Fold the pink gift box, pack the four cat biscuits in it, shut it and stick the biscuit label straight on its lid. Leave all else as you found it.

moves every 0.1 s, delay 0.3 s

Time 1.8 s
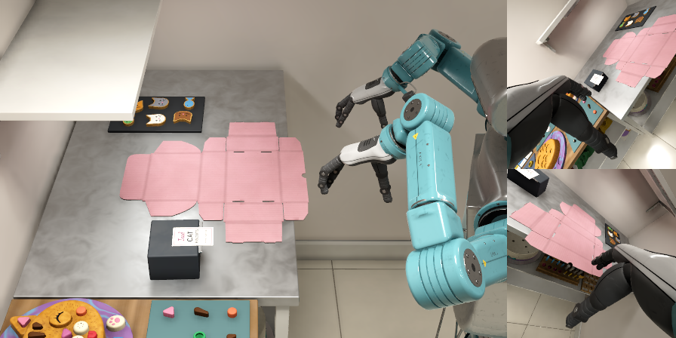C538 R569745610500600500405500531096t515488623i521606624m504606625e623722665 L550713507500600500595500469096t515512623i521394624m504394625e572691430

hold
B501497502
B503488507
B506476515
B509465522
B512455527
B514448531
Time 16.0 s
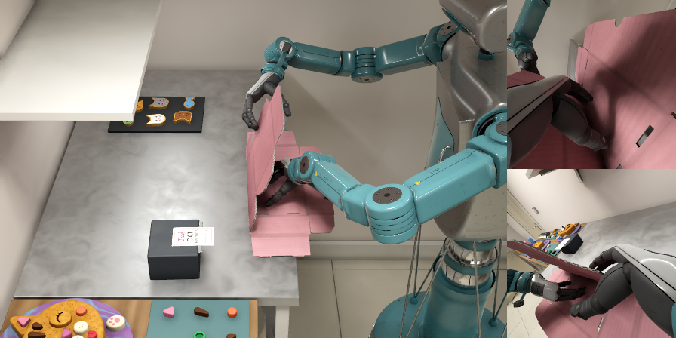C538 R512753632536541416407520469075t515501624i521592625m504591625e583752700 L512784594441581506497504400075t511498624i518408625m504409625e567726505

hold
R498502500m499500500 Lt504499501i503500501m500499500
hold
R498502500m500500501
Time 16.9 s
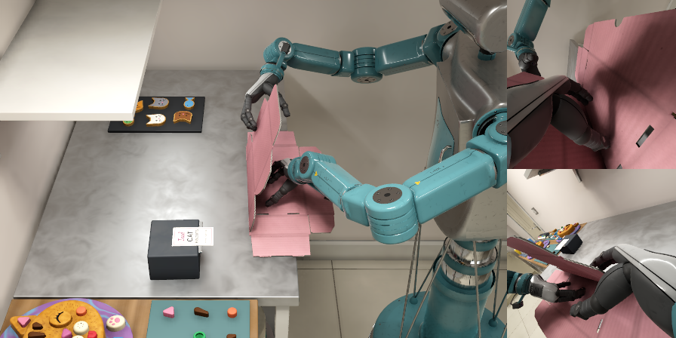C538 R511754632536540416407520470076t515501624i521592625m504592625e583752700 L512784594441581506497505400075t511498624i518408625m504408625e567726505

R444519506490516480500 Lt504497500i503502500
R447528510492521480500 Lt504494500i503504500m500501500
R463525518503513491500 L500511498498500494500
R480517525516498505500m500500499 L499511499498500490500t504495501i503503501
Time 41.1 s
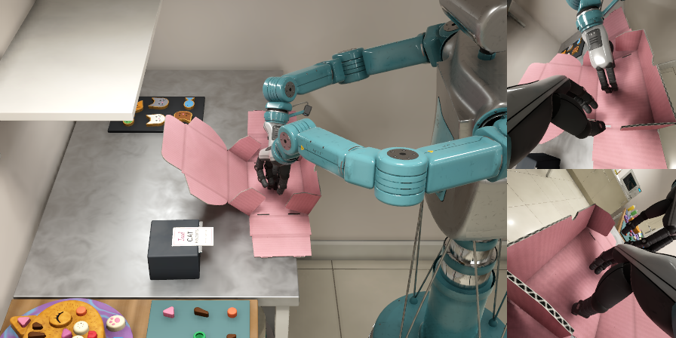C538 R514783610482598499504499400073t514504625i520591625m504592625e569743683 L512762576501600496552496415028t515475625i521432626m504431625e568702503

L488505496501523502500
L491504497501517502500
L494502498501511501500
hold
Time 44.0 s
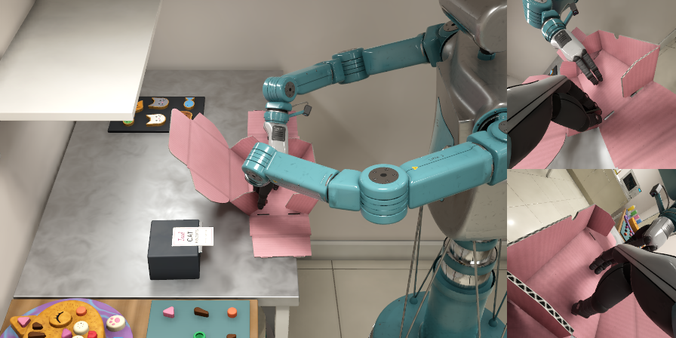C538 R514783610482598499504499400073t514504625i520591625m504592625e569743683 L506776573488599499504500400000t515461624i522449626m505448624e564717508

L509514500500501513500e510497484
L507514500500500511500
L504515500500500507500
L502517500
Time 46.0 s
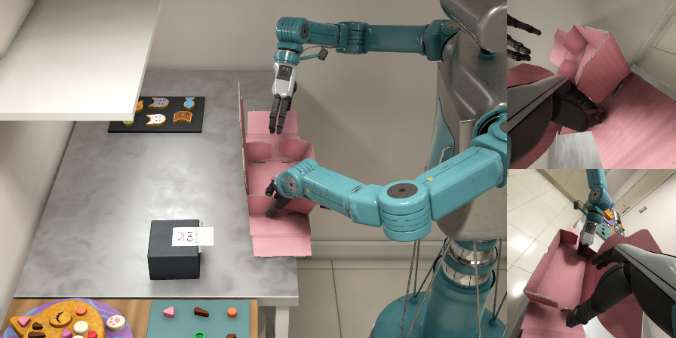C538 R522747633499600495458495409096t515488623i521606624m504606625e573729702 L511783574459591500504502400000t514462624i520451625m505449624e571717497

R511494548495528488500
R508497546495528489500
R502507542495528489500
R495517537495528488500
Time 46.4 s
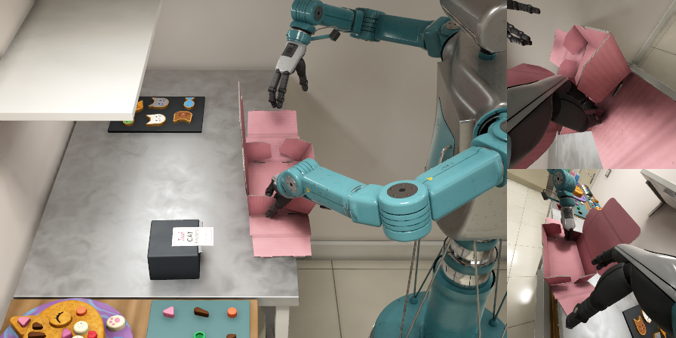C538 R527743651511599487428498431096t515488623i521606624m504606625e586726719 L511783574459591500504502400000t514462624i520451625m505449624e571717497

R488526533495528488500
R485533528495526489500
R487540516496520492500
R491543502498512495500
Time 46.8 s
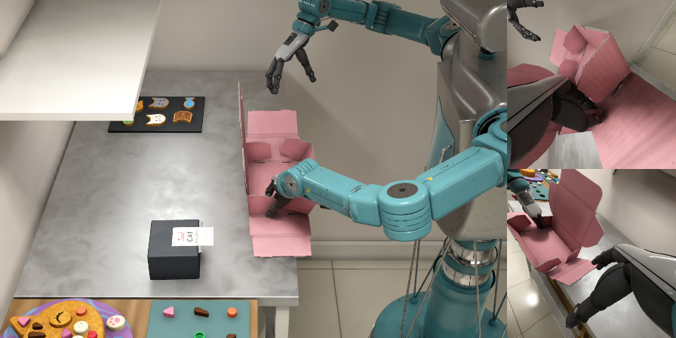C538 R527749667518594473406509466096t515488623i521606624m504606625e597726726 L511783574459591500504502400000t514462624i520451625m505449624e571717497

R495540490500506498500
R498534483
R499522480e495507495
R498512482
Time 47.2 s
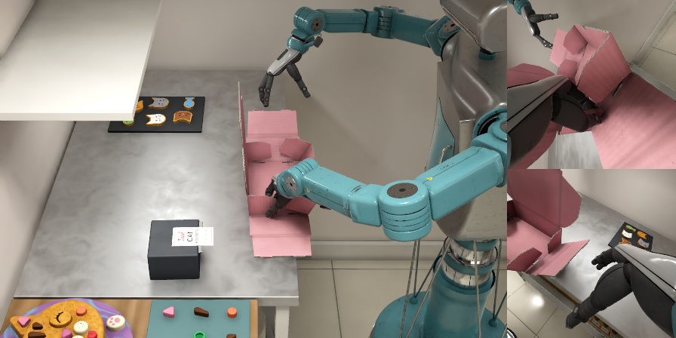C538 R524766669520592465402516486096t515488623i521606624m504606625e599732726 L511783574459591500504502400000t514462624i520451625m505449624e571717497

R498505488
hold
hold
hold
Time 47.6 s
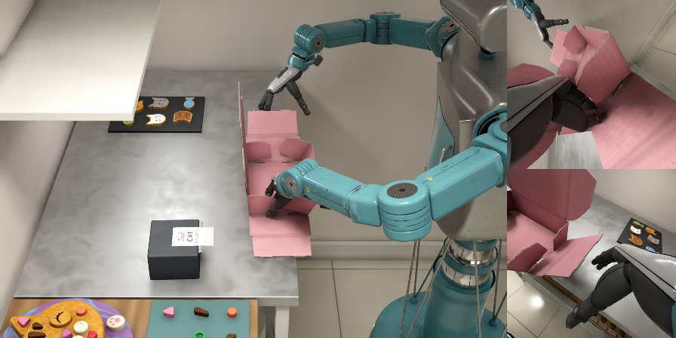C538 R524772662519592465402515486096t515488623i521606624m504606625e597734724 L511783574459591500504502400000t514462624i520451625m505449624e571717497

hold
hold
R497502500
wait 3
R502498488499498512500
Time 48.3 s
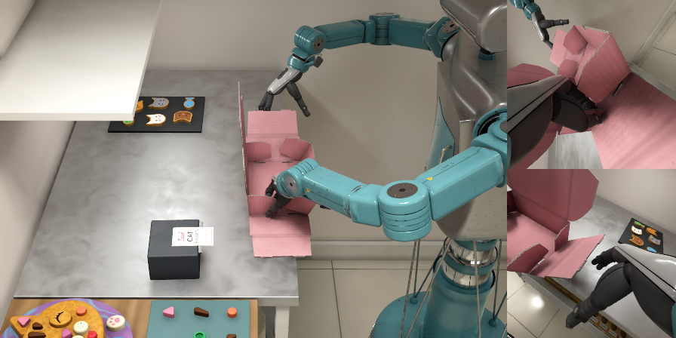C538 R524772662519592465402515486096t515488623i521606624m504606625e597734724 L511783574459591500504502400000t514462624i520451625m505449624e571717497

R507494475498497525500
R511492470498496530500
R510493468498497529500
R510499463499504523500e510536489
R509505459499513517500e500555471
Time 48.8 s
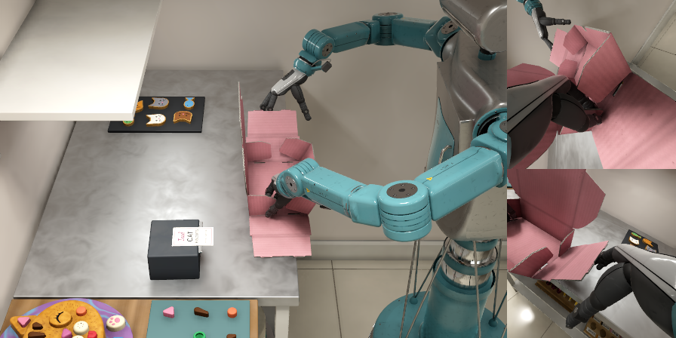C538 R526769654493593464403486482096t515488623i521606624m504606625e604736727 L511783574459591500504501400000t514462624i520451625m505449624e571717497

R504504460501522512500i500499500
R499500462503527507500
R493495469505522504500
R486492477507513503500i501499501
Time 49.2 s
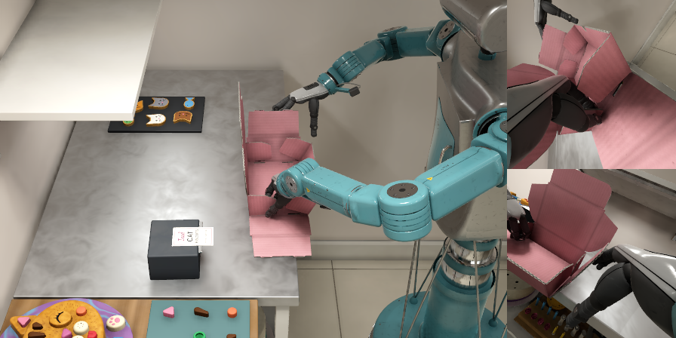C538 R529769639466587465408461494096t515488623i521606624m504606625e604756716 L511783574459591500504501400000t514462624i520451625m505449624e571717497

R481493485508499502500i501499501
R480496487508487499500i501500500
R484501489508483493500i502499499
R488505489509483488500i503500499e480478504
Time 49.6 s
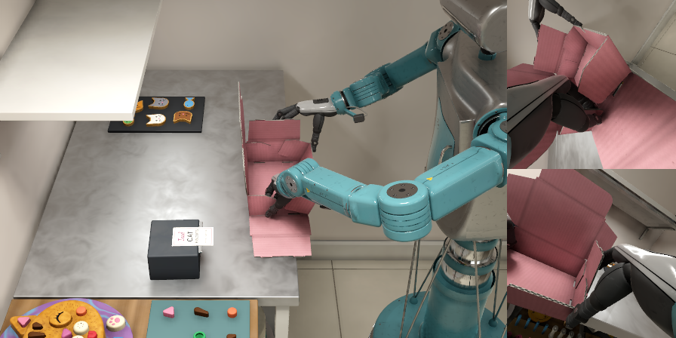C538 R525766628452586482412454512096t515487623i520605624m504606625e593765697 L511783574459591500504501400000t514462624i520451625m505449624e571717497

R491508489510485486500t501502501i503498501e477479499
R493510490512489486500t502503501i503497501e477482491
R495511492512493486500i502495502
R496510495511495488500i501494501
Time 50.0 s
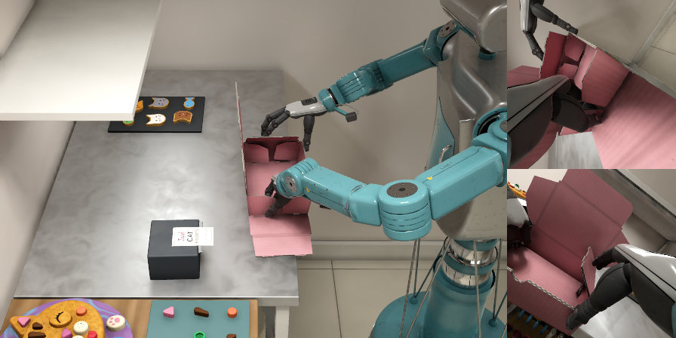C538 R521767624466592483407464489096t514486622i520604624m504606625e585757698 L511783574459591500504501400000t514462624i520451625m505449624e571717497

R496510497508497490500t501504502i500494502
R496509499504499491500i499500501
R499507500502500493500i499505499m501499501
R503506501i499507498
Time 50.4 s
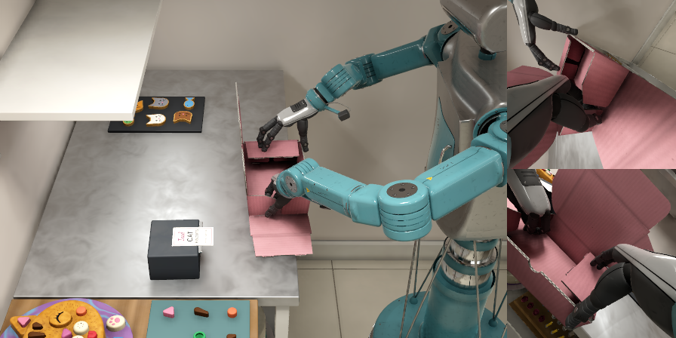C538 R521770622483598495405482476096t516487622i522599625m504607625e578753692 L511783574459591500504502400000t514462624i520451625m505449624e571717497

R503506501501499497500m501497501
Rt500499499i500505498
Rm500493502
R499504501t499498500m500493502
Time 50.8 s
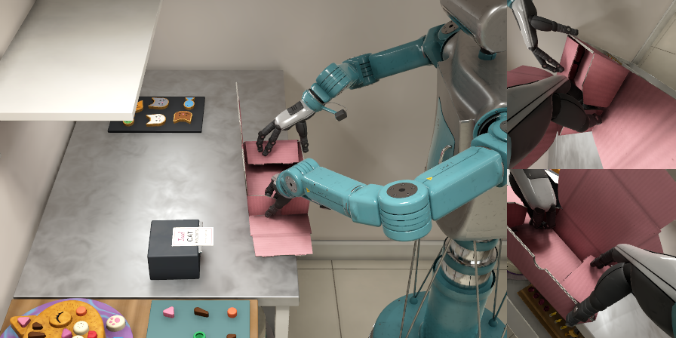C538 R522771621488599498404488476096t516490624i521601626m504611624e577752692 L511783574459591500504502400000t514462624i520451625m505449624e571717497

Rm500492502
Rm500491502
hold
Rm499491502
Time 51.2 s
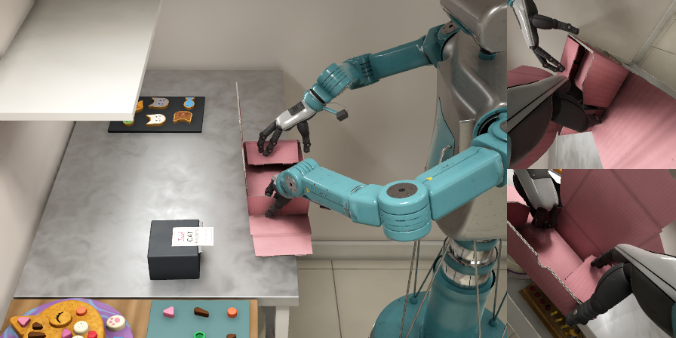C538 R522771621489599498404489475096t515488623i521601626m505610625e577752692 L511783574459591500504502400000t514462624i520451625m505449624e571717497

Rm499491501
R499505502501499498500t500509501i500499499m499491500
R499505504501495498500t500514501i500493500m499488500
R501504506501489498500t500515501i500492499m500488500
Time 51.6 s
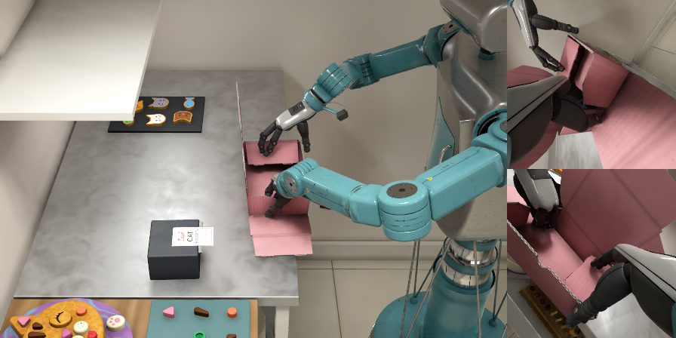C538 R522771621489599498404489475096t515488623i521601626m505608625e577752692 L511783574459591500504502400000t514462624i520451625m505449624e571717497

R504504509502484498500t500512500i500494499m500487501
R504504511503480499500t499498500i500493499m500487500
R502504512504477499500i500489500m500487500
R500504512504475499500i500489500m500488500
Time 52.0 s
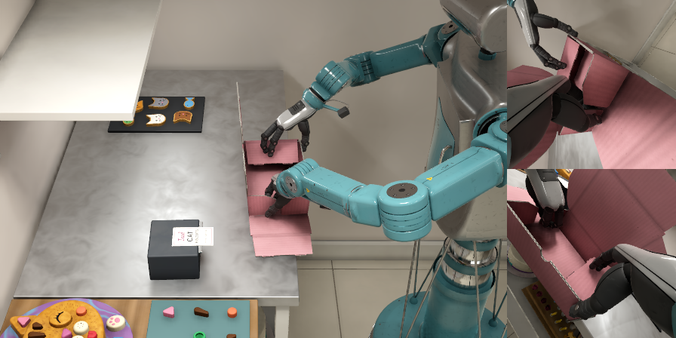C538 R524771623489599498410489457076t517503624i521592626m505598625e579751696 L511783574459591500504502400000t515462624i520451625m505449624e571717497

R497504511504474498500i500490500m499487501
R495504510504473498500t500499500i500495500m499488500
R493504508503472499500i500497500m500488500
R490504507503473499500t500504501i500498500m500499500
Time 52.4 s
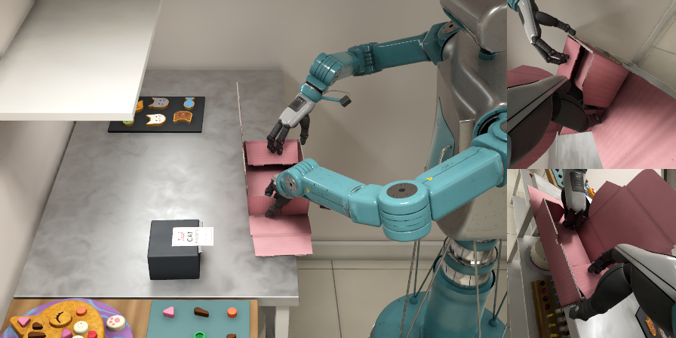C538 R524771627489599499429491430072t515498624i521580626m505590625e582747704 L511783574459591500504502400000t515462624i520451625m505449624e571717497

R489504506504474499500t500517501i500490498m500497499
R488504504504474499500t501529500i500483497m500494499
R487504502504476499500t501519500i500488498m500496500
R487503501503478500500t500503500i500494499m500499500
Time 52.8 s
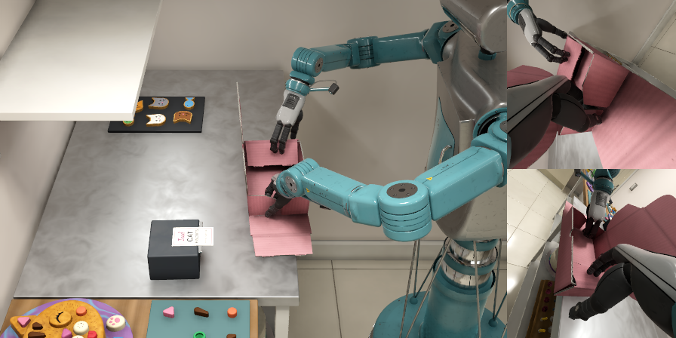C538 R521771629489599499462494408063t515502625i521576625m504585625e579743703 L511783574459591500504502400000t515462624i520451625m505449624e571717497

R488503500502482500500t499487500i500508501m500500501
R489503498502485500500t499497499i500510501m500496500
R490504496502488500500t500501499i500510501
R491504494502492500500m500497500
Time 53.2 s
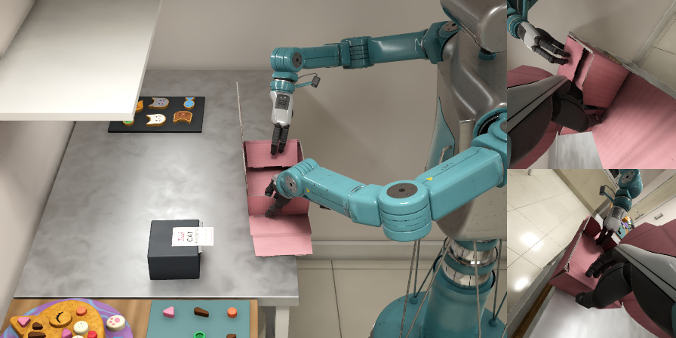C538 R517771628489599499493498400045t515516625i521571625m504581625e573740697 L511783574459591500504502400000t515462624i520451625m505449624e571717497

R494505493501496500500
R496504494i500498500
R497503497i500497500
hold
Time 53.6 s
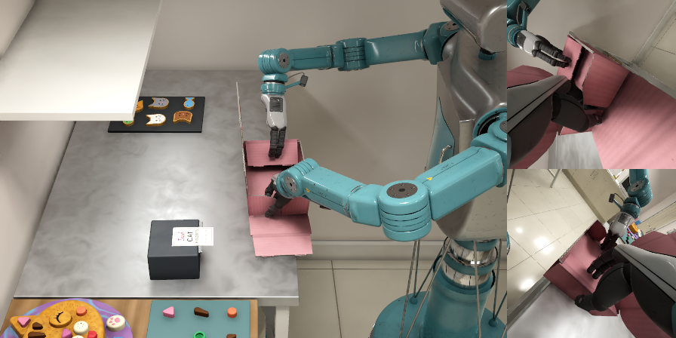C538 R514773626489599499506500400047t515517624i521580626m504577625e570739691 L511783574459591500504502400000t514462624i520451625m505449624e571717497

Ri500498500
hold
R498503501t500504500i500495500
R498506504t500505500i500499500
R497508506
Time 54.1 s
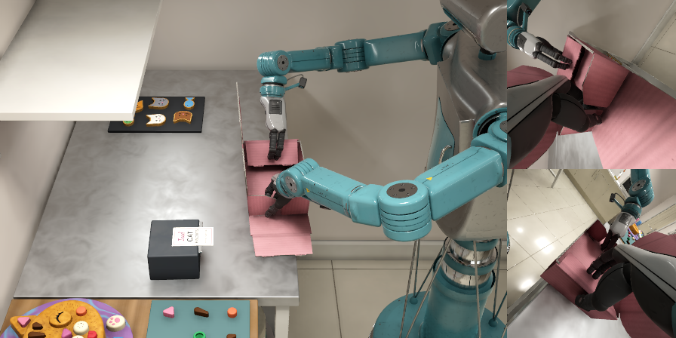C538 R514773625489599499506500400046t515517624i521578626m504577625e570739690 L511783574459591500504502400000t514462624i520451625m505449624e571717497

R497510506t500506499i500494499m500497499
R498512505t500504499
R498512504t500504499i499493499m500496499
R498510503m500497500
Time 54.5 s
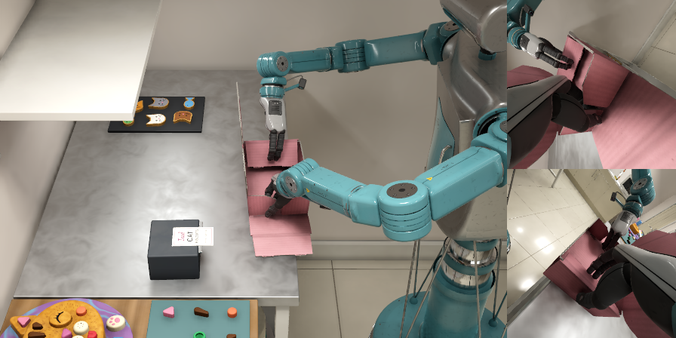C538 R514775627489599499506500400041t515522624i522578626m504577625e570740691 L511783574459591500504502400000t515462624i520451625m505449624e571717497

R498508502t500502500i500496500
R498507501t500502500i500496500m500498500
Rt500502500
Rt500502500i500496500m500498500
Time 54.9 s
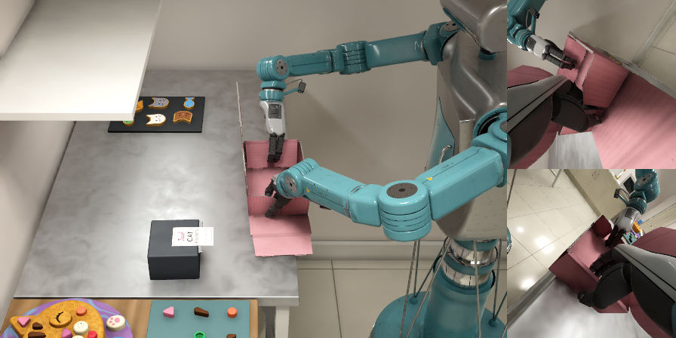C538 R514778628489599499506500400032t515525623i521572625m504573625e571741691 L511783574459591500504502400000t515462624i520451625m505449624e571717497

Rt500502500m500498500
Rt500502499i500496499m500498500
Rt500503499i500496499m500498500
Rt500502500m500498500
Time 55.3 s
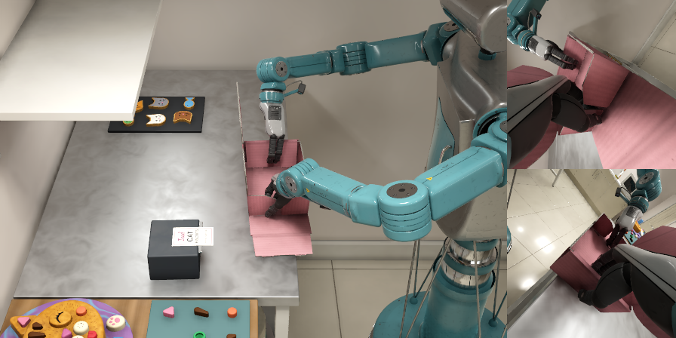C538 R514779628489599499506500400027t516528624i521570625m504571624e571742691 L511783574459591500504502400000t515462624i520451625m505449624e571717497

Rt500502500
R498501501t500503500i500496500
R498501502t500504499i500494499m500498500
R498502503t500505499m500497500
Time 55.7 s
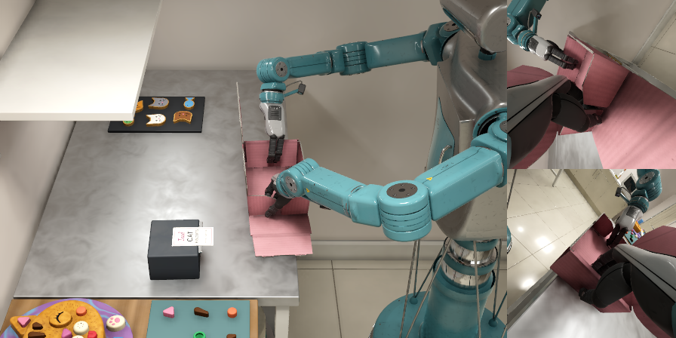C538 R514779628489599499506500400024t516530623i521569625m504569625e571742691 L511783574459591500504502400000t515462624i520451625m505449624e571717497

R498502503498499499500t500506499i500493499m500497500
R498502503495499499500t500506499i500492498m500496499
R498503504492499500500t500507499i499490498m500495499
R498503504490499500500t501508498i499489497m500494498
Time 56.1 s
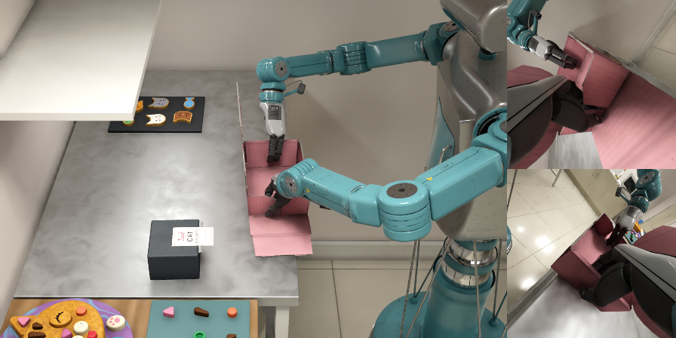C538 R514779628489599498507499400021t516533623i521568625m504568625e571742692 L511783574459591500504502400000t515462624i520451625m505449624e571717497

R498503504489499499500t501508498i499488497
R497503504490499499500t501509497i500487497m500493498e505505505
R498503504491499499500t501509497i500486496
R498503504491499499500t501510497
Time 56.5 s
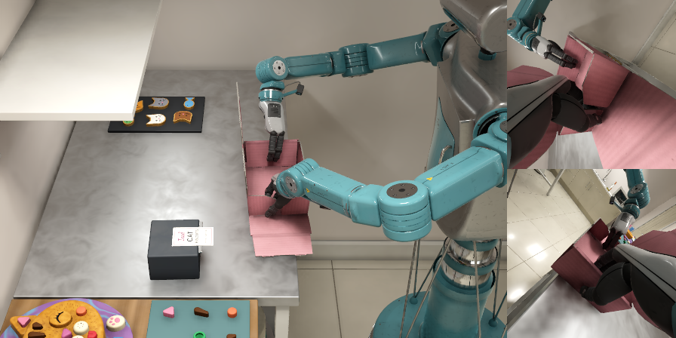C538 R514779629490598484508485401018t516534623i521568625m504568625e574745693 L511783574459591500504502400000t514462624i520451625m505449624e571717497

R498503503491500499500t501510497i499485495m500492497
R498503503492500499500t501511497i499484495
R498503502494499500500
Rt502512496i500483494m501491496
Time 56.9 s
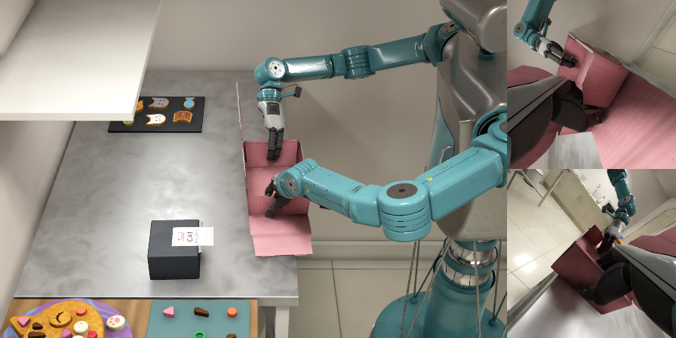C538 R514780629492595471509472404017t516535622i521568626m504568626e576747694 L511783574459591500504502400000t514462624i520451625m505449624e571717497

R498503501
Rt502514495i500481494m501490496
hold
Rt502516494i499482494m500491497
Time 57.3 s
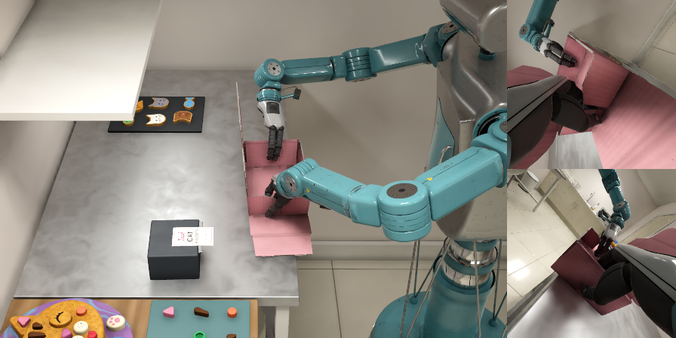C538 R514780629492594467510467406015t516536622i521567625m504567625e576748694 L511783574459591500504502400000t514462624i520451625m505449624e571717497

hold
Rt502518493i499482493m500491497
R498501500498500499500t502519493i499481493
R498500500496500499500
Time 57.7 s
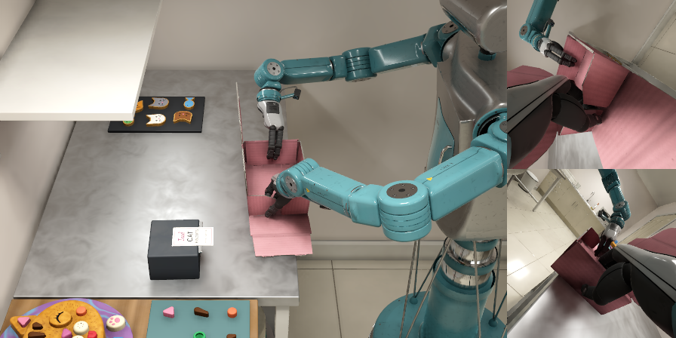C538 R514780630492594467510467406011t516537622i521563625m504564624e576748694 L511783574459591500504502400000t514462624i520451625m505449624e571717497

R498499500493499499500t502519493m500492497
R498499500491499500500t503519492m500494498
R498499500492499500500
R498500500493499500500
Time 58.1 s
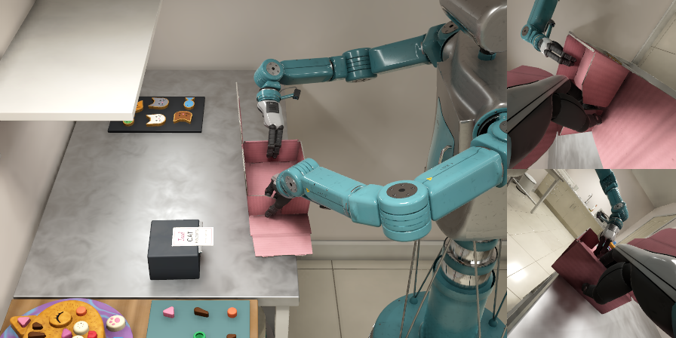C538 R514780630493592462510463408005t515539622i520559624m504560623e577749694 L511783574459591500504502400000t514462624i520451625m505449624e571717497

hold
R498499499497500499500
hold
hold
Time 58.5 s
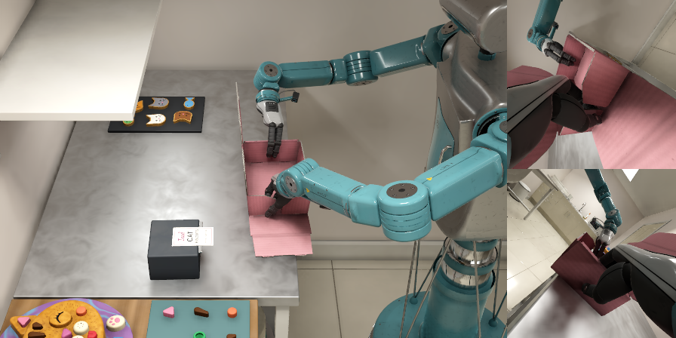C538 R514780630493589455511456411005t515539622i520559624m504559624e577751693 L511783574459591500504502400000t514462624i520451625m505449624e571717497

R499500496515501501500
R499501493531503502500
R499504493530503502500
R498506495521503501500
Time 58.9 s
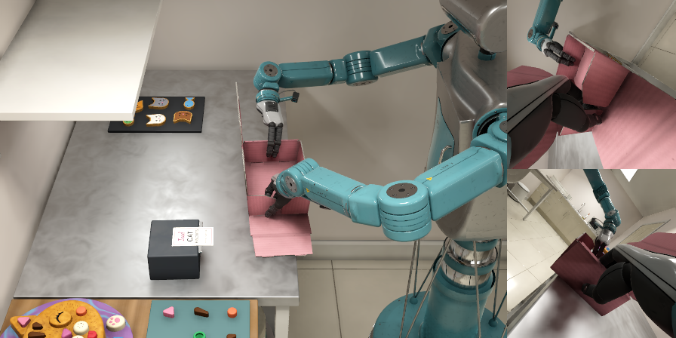C538 R514779630492595469510470405004t515539622i520558623m504559624e576749694 L511783574459591500504501400000t514462624i520451625m505449624e571717497

R498508497514502500500t502521490i500487495
R499509498510501499500
R499509498506500499500
hold
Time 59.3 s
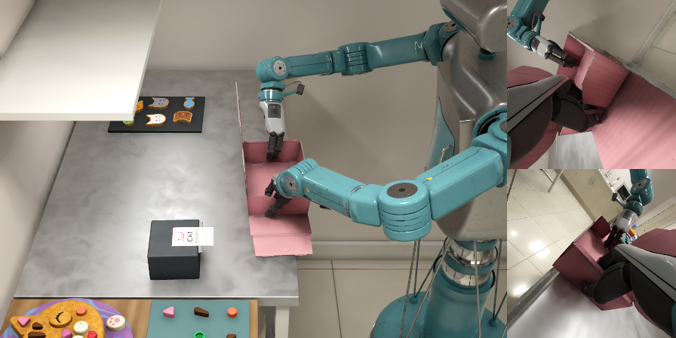C538 R514780629489599497506498400004t515538622i520557623m504558623e572742693 L511783574459591500504502400000t514462624i520451625m505449624e571717497

Rt503523490i500489496m500497499
R498509500
hold
hold
hold
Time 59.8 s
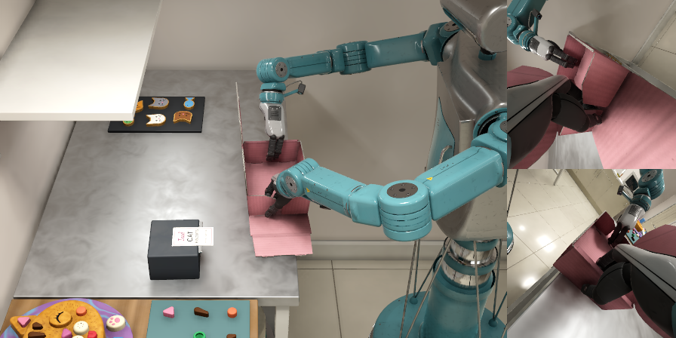C538 R514780629489599500506501400004t515538622i520556623m504557623e571741692 L511783574459591500504502400000t514462624i520451625m505449624e571717497

hold
hold
Le501516501
Le504527500
Le505533501
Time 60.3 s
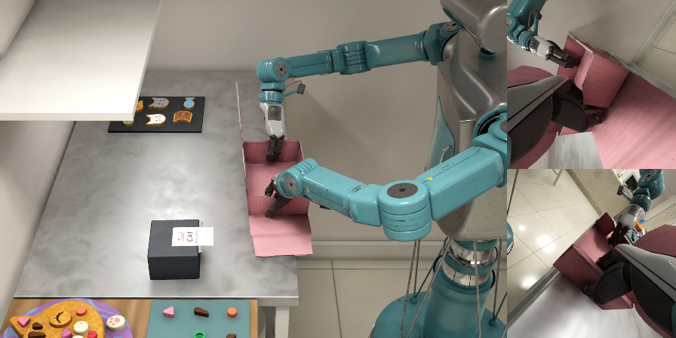C538 R514780629489599500506501400004t515538622i520556623m504557623e571741692 L511783574459591500504502400000t514462624i520451625m505449624e571717497

Le506532502
Le506532503
Rm501498500 Le507532505
Le507532507
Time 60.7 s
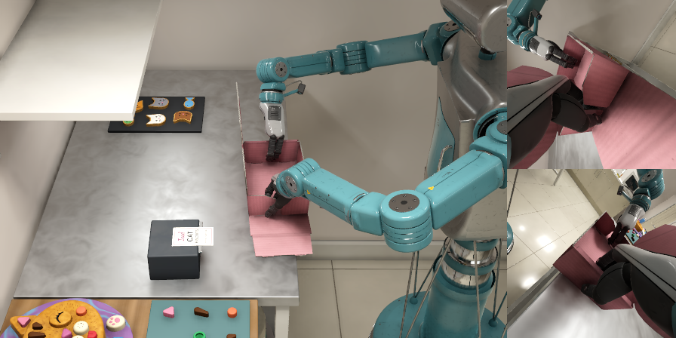C538 R514780629489599500506501400004t515538622i520556623m504557623e571741692 L511783574459591500504501400000t514462624i520451625m505449624e573727496

Le507532508
Le508532510
Le509532512
Le509532515
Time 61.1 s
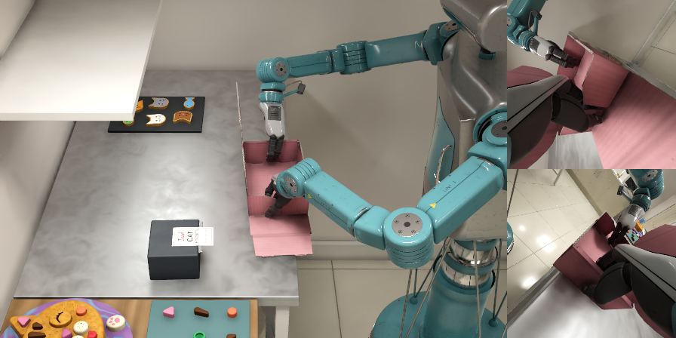C538 R514780629489599500506501400004t516538622i520556623m505558623e571741692 L511783574459591500504502400000t514462624i520450625m505449624e576739498

Le509532517
L499517498e509531519
Le510530521
Rt502520492i500490497 Lt504474489i499517492e510529523
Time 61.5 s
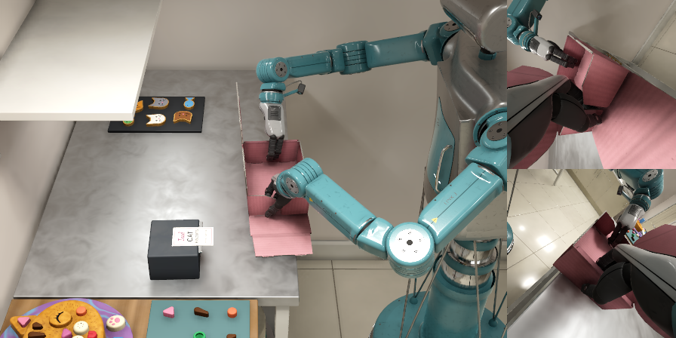C538 R514780629489599500506501400004t516538622i520557623m505558623e571741692 L511783574459591500504502400000t514462624i520450625m505449624e579751503

R499507500t501508497i500496499m500499500 L500512498t501489496i500507497m500502499e506519518
R499504500t500499500i500501500m500501500 L500507498t500501500i500499500m500499500
R499503500t500499500 L500503499t500501500m500499500
R499501500t500499500i500502500m500502500 L500501499t500501500i500499500m500498500
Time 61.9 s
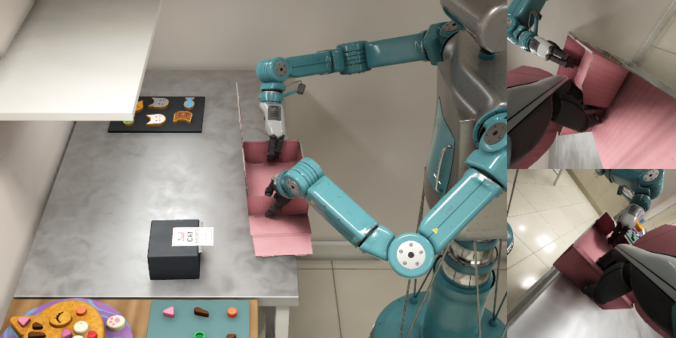C538 R514780629489599500506501400004t516538622i521557624m505558623e571741692 L511783574459591500504502400000t514462624i520450625m505449624e582760511

Rt500499500i500502500m500503500 L500500500t500501500i500498500m500498500
R500499501t500495500i500505500m500505500 L500499500t500504500i500495500m500496500
R500487501500500501500t499490501i500509501m500507501 L503484500500499498500t501510500i500485500m500489501
R499471501499500502500m500507501e497485506 L506465500501497496500t501513499i500481500m500484501
